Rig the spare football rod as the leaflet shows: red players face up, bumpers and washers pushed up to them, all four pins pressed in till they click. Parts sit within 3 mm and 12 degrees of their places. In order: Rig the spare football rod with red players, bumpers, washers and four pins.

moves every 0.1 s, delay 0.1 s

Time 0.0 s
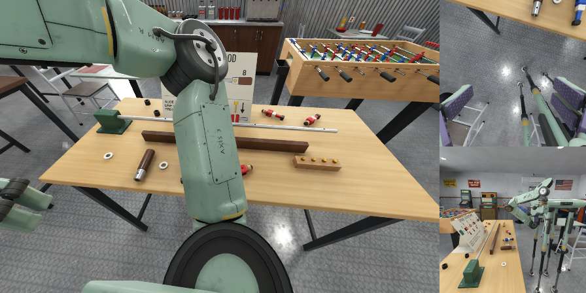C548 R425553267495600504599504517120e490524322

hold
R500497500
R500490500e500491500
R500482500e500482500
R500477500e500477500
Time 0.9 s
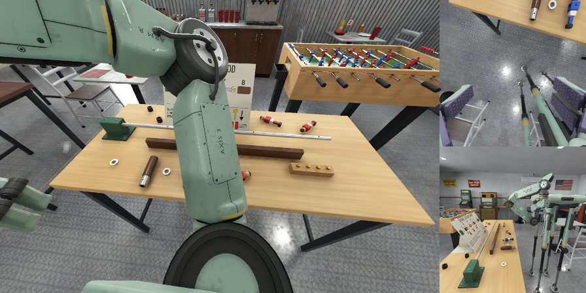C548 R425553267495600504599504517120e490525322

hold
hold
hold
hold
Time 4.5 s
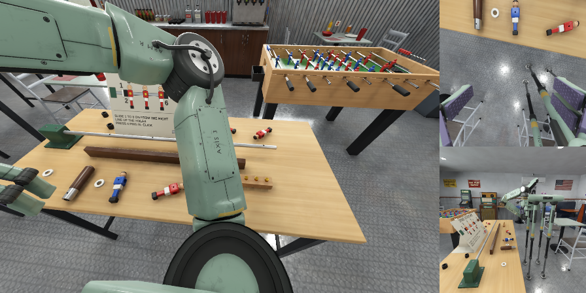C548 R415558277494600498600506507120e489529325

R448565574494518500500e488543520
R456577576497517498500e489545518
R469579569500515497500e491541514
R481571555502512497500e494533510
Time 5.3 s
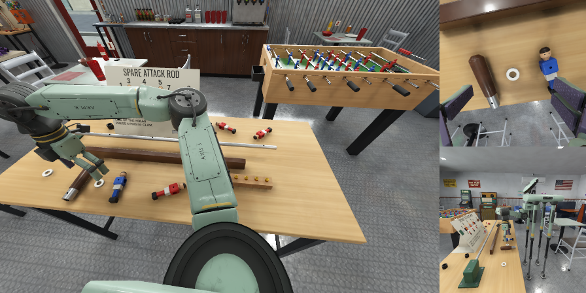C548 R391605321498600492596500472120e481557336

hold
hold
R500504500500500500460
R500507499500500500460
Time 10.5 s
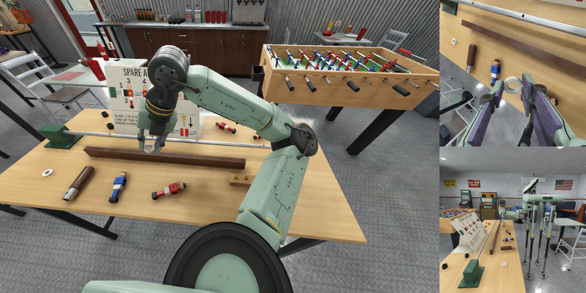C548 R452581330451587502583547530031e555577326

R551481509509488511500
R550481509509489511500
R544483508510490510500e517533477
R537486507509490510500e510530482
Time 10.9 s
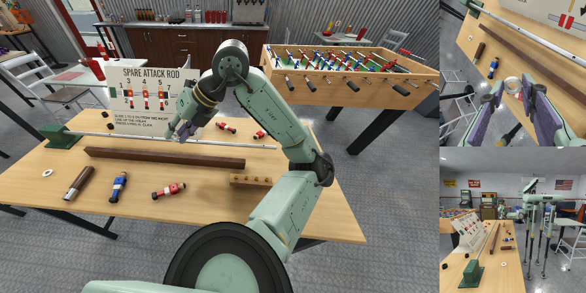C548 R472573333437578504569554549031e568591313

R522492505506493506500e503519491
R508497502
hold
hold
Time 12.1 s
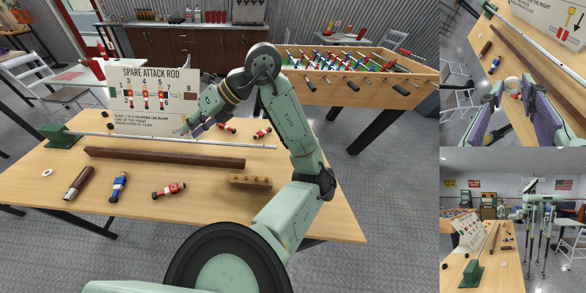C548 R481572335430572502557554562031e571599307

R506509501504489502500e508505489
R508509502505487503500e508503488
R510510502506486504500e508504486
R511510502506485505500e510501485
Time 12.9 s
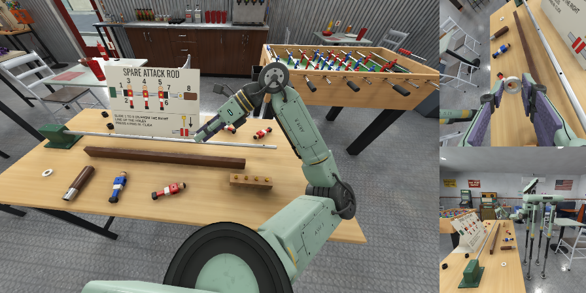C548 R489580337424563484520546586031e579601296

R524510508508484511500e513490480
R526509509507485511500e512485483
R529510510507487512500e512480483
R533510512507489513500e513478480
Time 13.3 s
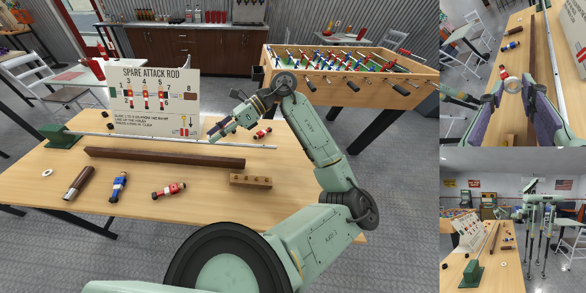C548 R499584340420553472493538592031e584597288

R537509513507492514500e511476482
R541509513507495514500e510474482
R546509514507498515500e509472482
R551509514507502515500e508469481
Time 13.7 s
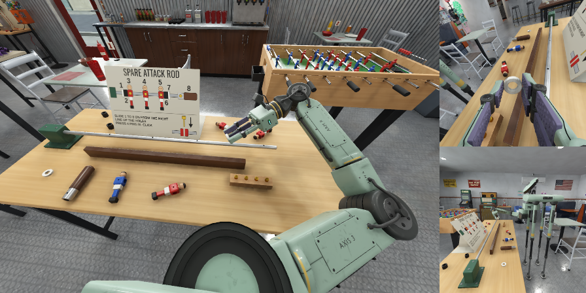C548 R515588346413538468477526594031e589588281

R554509512507506514500
R558509510507509513500
R556509508506511512500e504469485
R555508505506512510500e503444485
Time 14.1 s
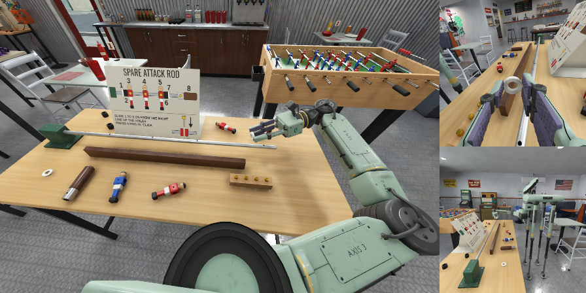C548 R538592351404522480482512598031e591585274

R553504501506514507500e501456485
R546506499505513506500e501486487
R541504498504511506500e501492490
R533503496503509505500e500493492
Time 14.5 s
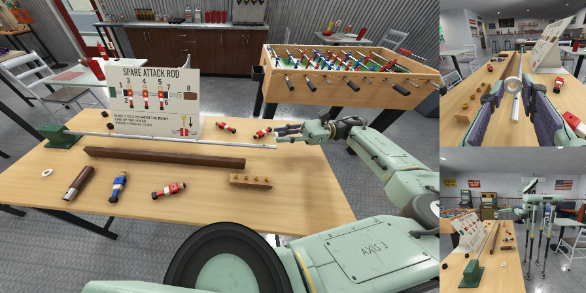C548 R559594351401512500500504600031e592569268

R525502497503508503500e501495495
R518501498502506502500e500496494
R510501498
hold
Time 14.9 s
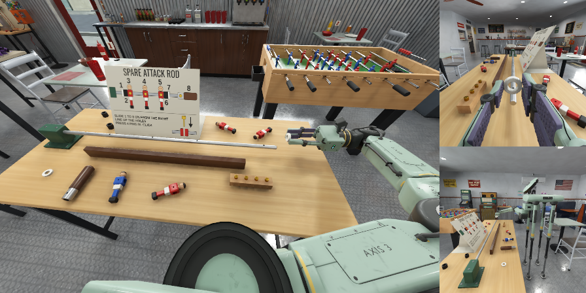C548 R569594350401507511511500599031e592567265

R500500500
hold
hold
R497514501
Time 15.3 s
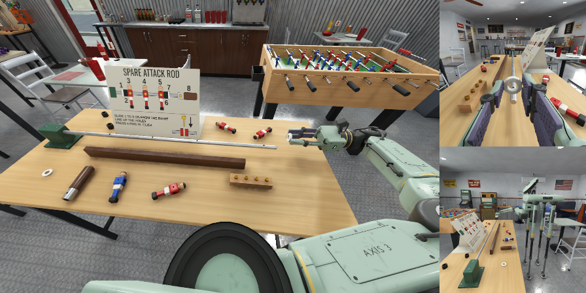C548 R570594350401507510510500599031e592567265

R494528502
R492534502500500501500e501518502
R493530501e501515504
R493520501e500508502
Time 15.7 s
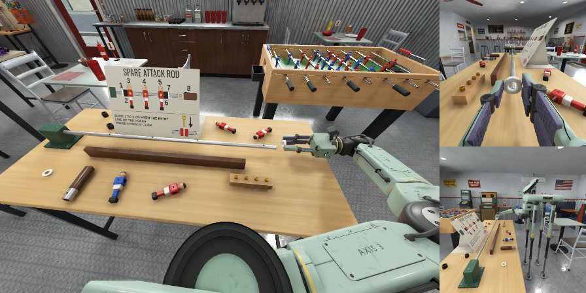C548 R567605350401506510510500599031e593572266

R493513501500500500500
R492505501
R490501501
R487499501
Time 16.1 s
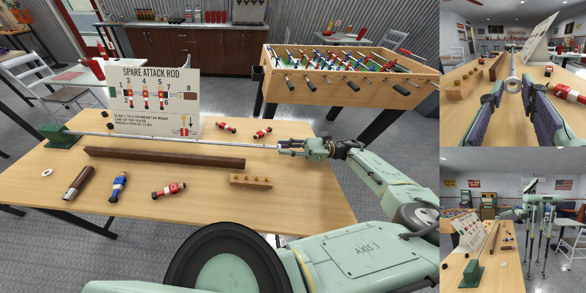C548 R564609351401506510510500599031e593575266

R486500502
R491500501
hold
hold
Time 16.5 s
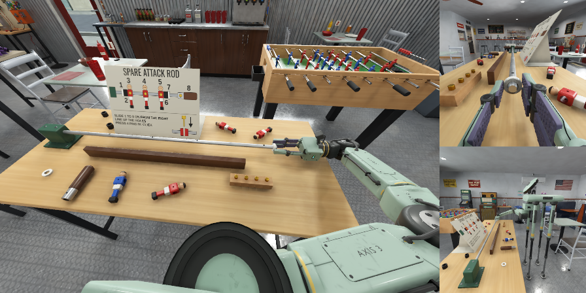C548 R560609351401506510510500599031e593574265

R501500500500500500513
hold
hold
hold
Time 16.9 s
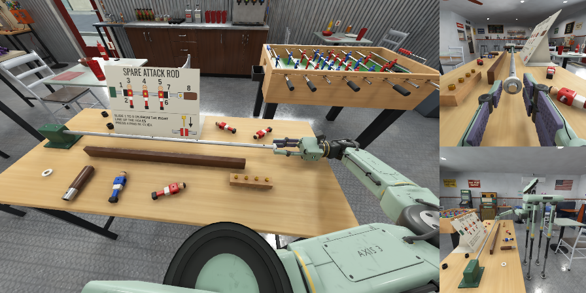C548 R560609351401506510510500599039e593574265

hold
hold
R501499500
R508491499
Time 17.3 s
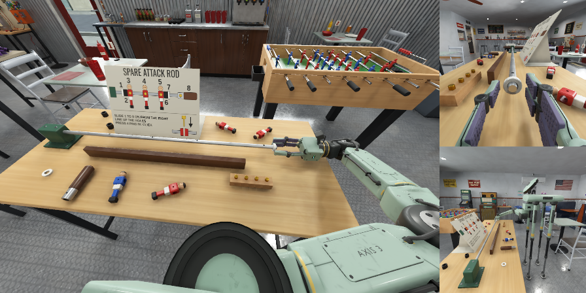C548 R560609351401506510510500599044e593574265

R516481498e499489500
R515475498e499486500
R509472499e499485500
R504465500e498482496
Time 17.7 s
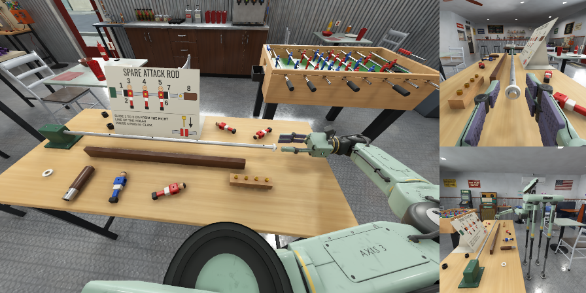C548 R565602351401506510510500599044e593571265

R502456500e498478496
R500451500e497476496
R499451500e496475497
R499456500e496479498
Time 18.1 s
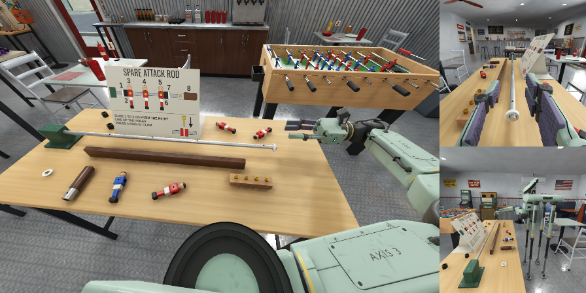C548 R566583351401506510510500599044e592562263

R500464500e496483498
R500479500e497490499
hold
R500500500
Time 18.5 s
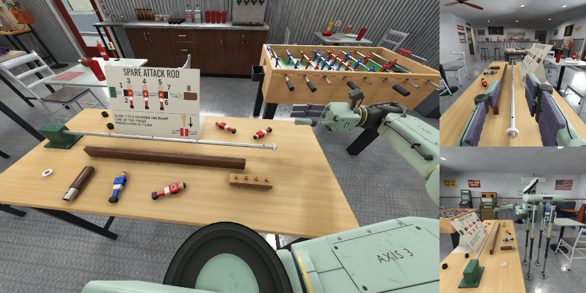C548 R566571351401506510510500599044e590554263

hold
hold
B501504500
B504510500
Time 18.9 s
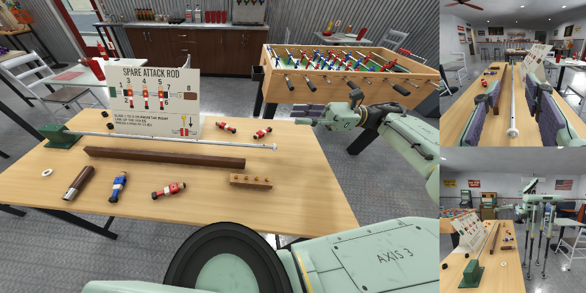C548 R566571351401506510510500599044e590554262

B507517500
R499500501 B509523499
B511528499
B513534499
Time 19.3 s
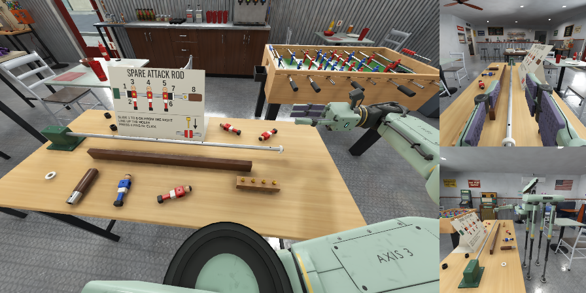C548 R566571351401506510510500599044e591554262

B515537500
B516541499
B517542499
B517542499
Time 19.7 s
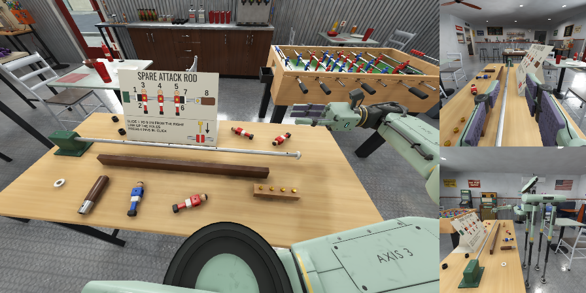C548 R566571351401506510510500599044e592554261

B517542499
B515539499
B514536499
B512532499
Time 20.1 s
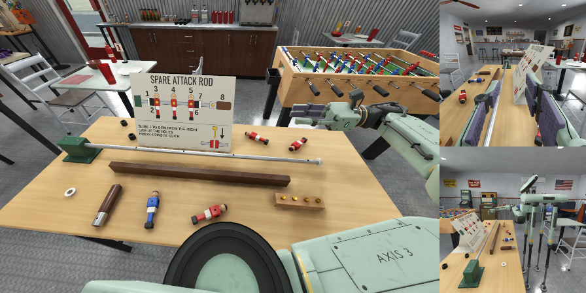C548 R566571351401506510510500599044e592554262

B510527500
B508521500
B506514500
B503507500
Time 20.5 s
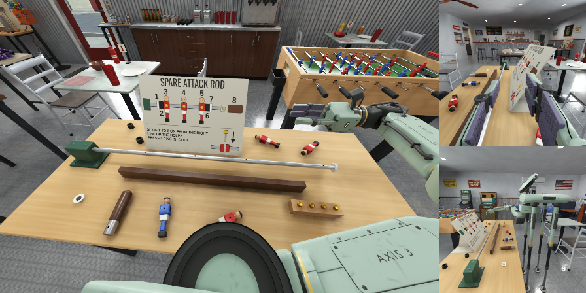C548 R566571351401506510510500599044e591554262

hold
hold
hold
hold
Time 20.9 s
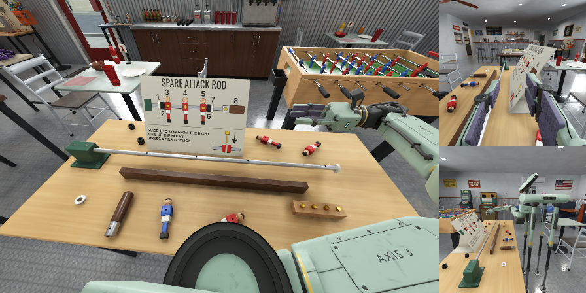C548 R566571351401506510510500599044e590555263

R497500500500500499500
R483500500502500493500e500496492
R467500500505500487500e499489486
R453499500506499484500e498488482
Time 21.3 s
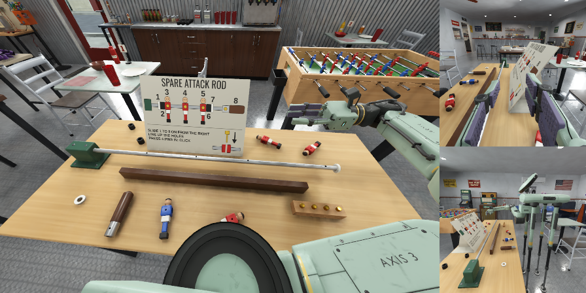C548 R561571351401512510510498599044e590554261

R445498500506499483500e499492483
R442498500505499484500e499495487
R442498500505498485500e498494493
R442498500505498485500e498494499
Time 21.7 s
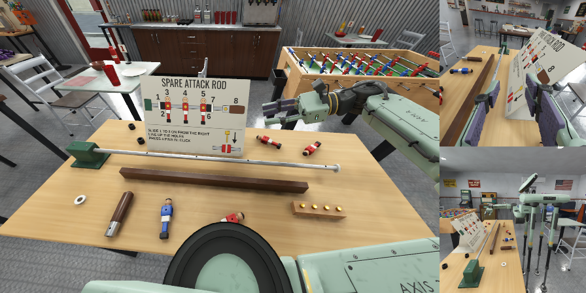C548 R538570351406533510506488599044e589550255

R443499500505498486500e498495504
R442499499504498486500e499498511
R443499500504498487500e497496517
R442499500504497487500e496495524
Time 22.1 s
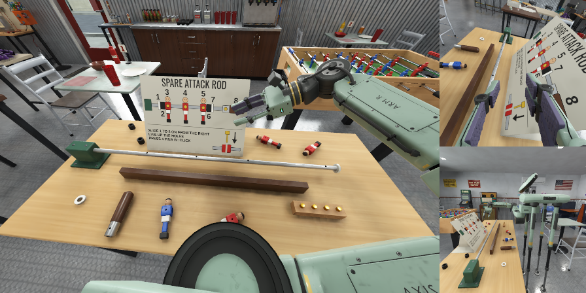C548 R515570350415551510500481598044e589548256

R441499500504497486500e494495531
R442499500504497486500e492496538
R443500501504497487500e488495543
R443501501504496487500e482493549
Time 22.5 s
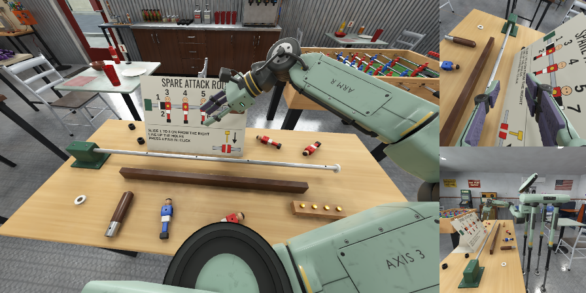C548 R490570351427567509491476597044e586546269

R443502501503496487500e476493554
R443503502503496486500e469493558
R443504503503496486500e462493559
R442505505503495486500e453495562
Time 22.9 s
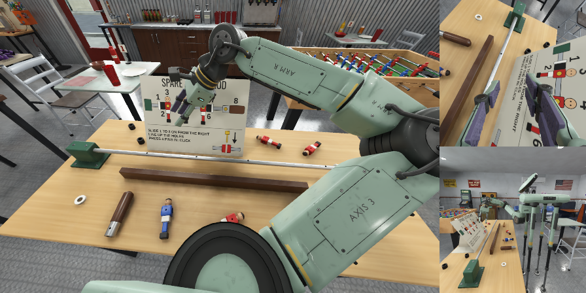C548 R466571351441580509480475595044e576542291

R444507506503495486500e446499560
R444509507503495485500e437504559
R445512509502495484500e430508555
R446515512502494483500e424511549
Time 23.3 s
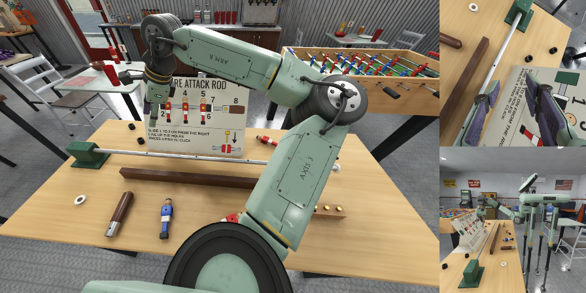C548 R443574354459591508468477592044e554542317

R448519515502493483500e420512540
R451525519501493483500e420512529
R457531523501493483500e424508518
R465537526501493482500
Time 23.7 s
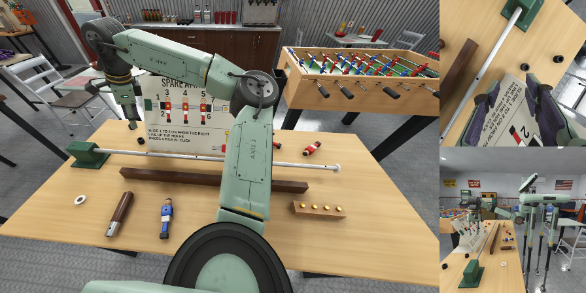C548 R422582361481598506455486588044e521546334

R473541527500493483500
R483543523500494486500e452511502
R492541518500495489500e467512501
R499526511500497493500e483507500
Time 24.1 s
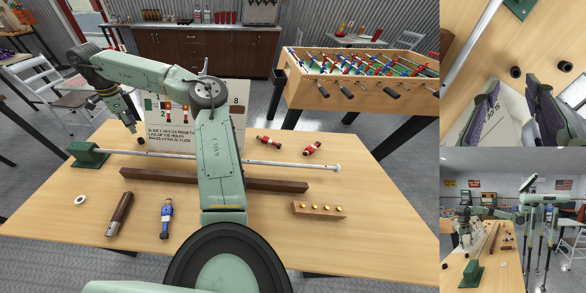C548 R411599370504600505445498583044e495550336

R501510505
hold
hold
R501500500
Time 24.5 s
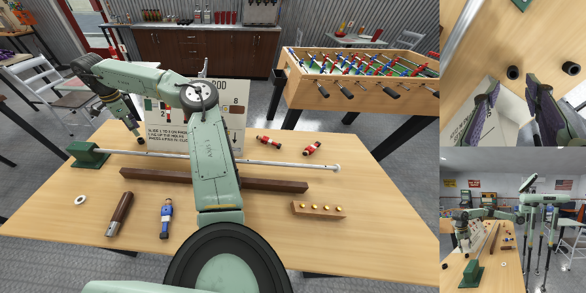C548 R411604372508600505443501582044e490552336

R500502500
R500516500
R499530499500499501500
R499536499
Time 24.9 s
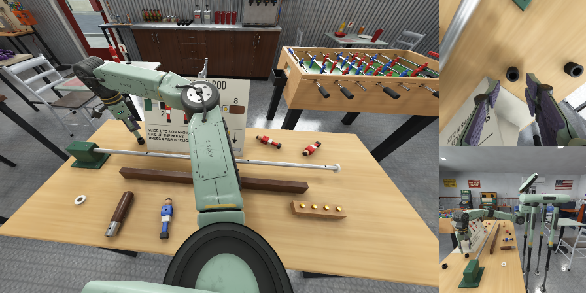C548 R411608372507600505443500582044e490553337

R500531500
R500519500
R500509501
hold
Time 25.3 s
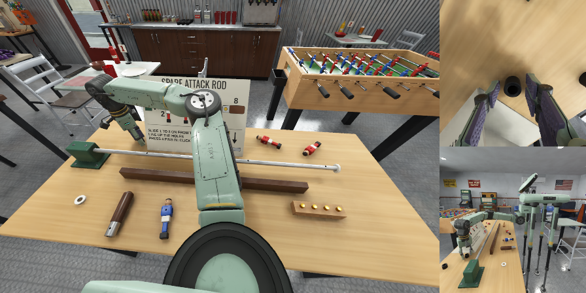C548 R411618372507600505443500582044e492559338

R501501500
R500500500500500500476
R500500500
hold
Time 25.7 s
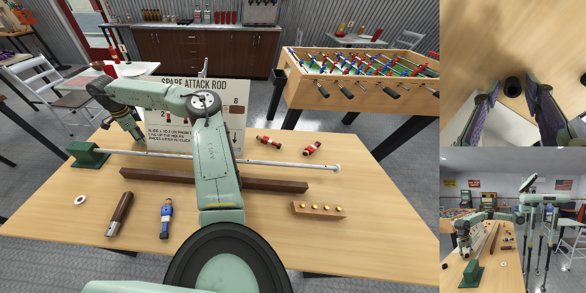C548 R411619372507600505443500582042e492560338

hold
hold
hold
hold
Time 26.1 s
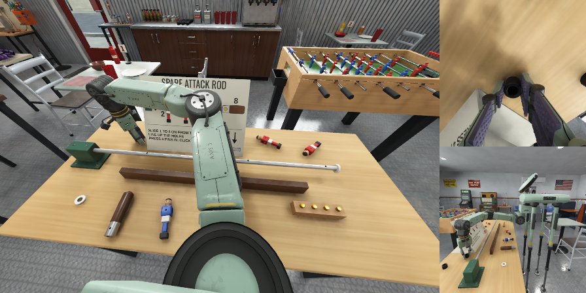C548 R411619372507600505443500582027e492560338

hold
R500500500500500500492
hold
hold
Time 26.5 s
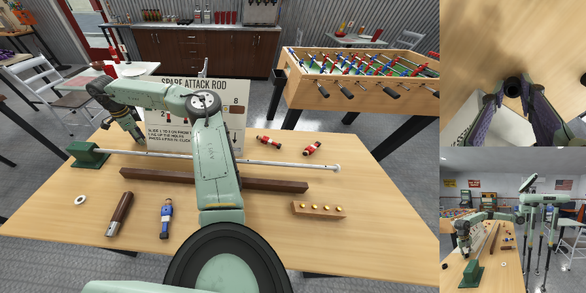C548 R411619372507600505443500582026e492560338

hold
hold
R500490497
R499480492
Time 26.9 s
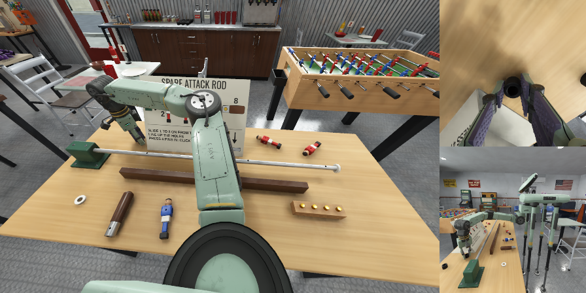C548 R411619372507600505443500582026e492560338

R498470480
R497466468
R497463462
R496462460
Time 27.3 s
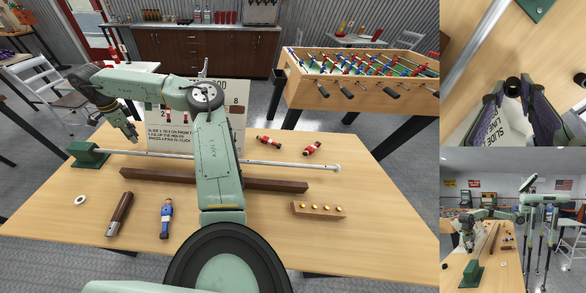C548 R410606363506600505443499582026e493553337

R496461460
R496462461
R496466464
R497471468
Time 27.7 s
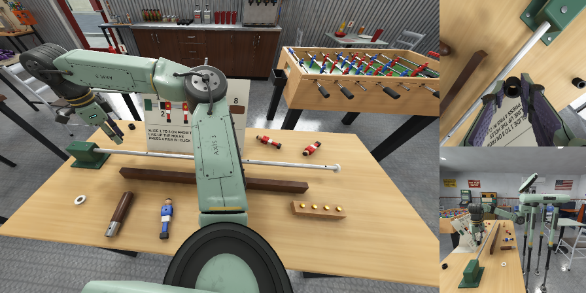C548 R409590346506600505443499582026e494544334

R498483482
R499493493
hold
hold
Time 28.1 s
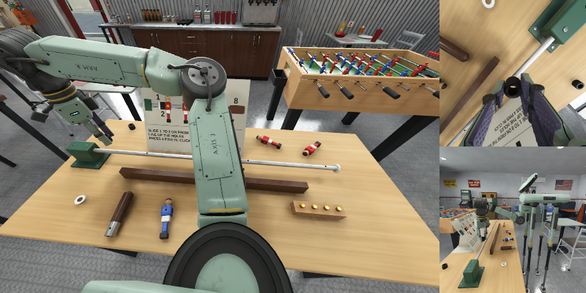C548 R408584340507600505443500582026e493540332

hold
B500498500
B500494500
B500490500
